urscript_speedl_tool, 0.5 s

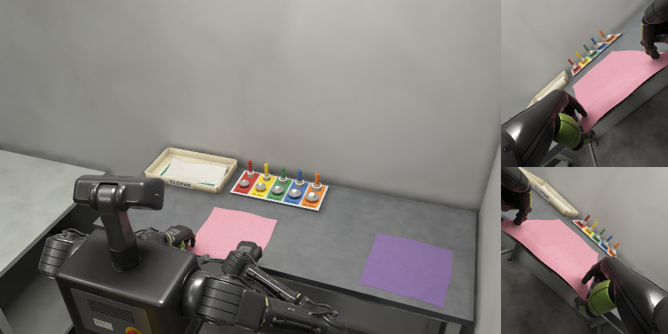R -67 1158 1116, 6 96 27, 21 -28 94, 17, tips 15 25 124, 15 68 125, 7 44 74, -10 40 66, -21 40 59. L -259 1159 1192, 14 96 25, -46 28 -84, 17, tips 15 -25 124, 15 -68 125, 7 -44 75, -10 -40 66, -22 -40 59. Base. Camera 1172, -3 57 82, 100 5 0

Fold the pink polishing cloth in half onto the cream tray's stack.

speedl(in_tool([-0.001, -0.006, 0.014, -0.57, -0.01, 0.00]), a=5) # right
rq_move(211) # right
set_thumb([0.000, 0.000, 0.000]) # right
set_index([0.000, 0.000, 0.000]) # right
set_middle([0.000, 0.000, 0.000]) # right
set_ring([0.000, 0.000, 0.000]) # right
set_little([0.000, 0.000, 0.000]) # right
speedl(in_tool([-0.001, 0.004, 0.013, 0.57, 0.00, 0.00]), a=5) # left
rq_move(212) # left
set_thumb([0.000, 0.000, 0.000]) # left
set_index([0.000, 0.000, 0.000]) # left
set_middle([0.000, 0.000, 0.000]) # left
set_ring([0.000, 0.000, 0.000]) # left
set_little([0.000, 0.000, 0.000]) # left
set_base([0.000, 0.000, 0.000])
